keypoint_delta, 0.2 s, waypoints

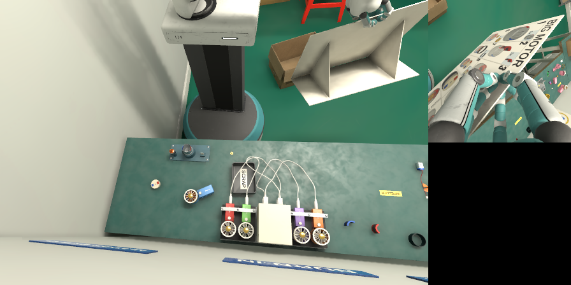R 439 570 644, 61 79 11, 18 0 -98, 12, tips 0 -11 145, 9 -2 146, 9 15 146, -8 13 147, -10 -3 147. Base. Camera 1681, -12 92 38, 99 13 0

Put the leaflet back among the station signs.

R490483465506499482500499506t500501499i497502498m499495498r502494497l504504497 B500500500
